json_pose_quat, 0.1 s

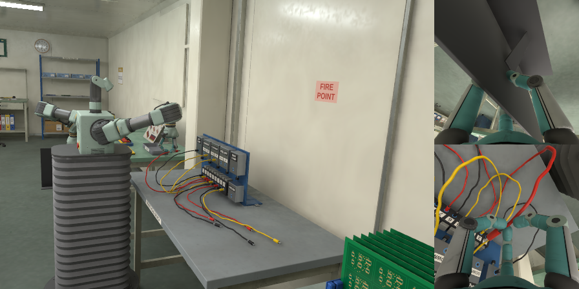R 412 -145 223, 3 0 -100, -29 96 -1, 10, tips 0 -8 133, 17 11 130, -8 6 134. L -64 677 51, -2 25 -97, 3 -97 -25, 0, tips 0 7 147, 5 -6 146, -4 -6 145. Base. Camera -198 -2078 650, 42 89 -18, 91 -41 6
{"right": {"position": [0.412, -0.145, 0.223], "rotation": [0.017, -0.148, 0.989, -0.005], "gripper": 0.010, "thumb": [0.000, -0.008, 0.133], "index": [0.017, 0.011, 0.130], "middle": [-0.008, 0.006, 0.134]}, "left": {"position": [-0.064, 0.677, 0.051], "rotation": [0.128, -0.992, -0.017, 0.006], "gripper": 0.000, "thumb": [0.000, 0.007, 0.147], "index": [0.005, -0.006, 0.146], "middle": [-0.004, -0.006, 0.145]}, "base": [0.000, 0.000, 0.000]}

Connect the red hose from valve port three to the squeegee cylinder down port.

{"right": {"position": [0.459, -0.098, 0.224], "rotation": [0.017, -0.167, 0.986, 0.000], "gripper": 0.000, "thumb": [0.000, -0.002, 0.129], "index": [0.016, 0.009, 0.130], "middle": [0.000, 0.000, 0.128]}, "left": {"position": [-0.064, 0.677, 0.055], "rotation": [0.130, -0.991, -0.017, 0.006], "gripper": 0.058, "thumb": [0.000, -0.031, 0.114], "index": [-0.035, 0.020, 0.097], "middle": [0.034, 0.020, 0.099]}}
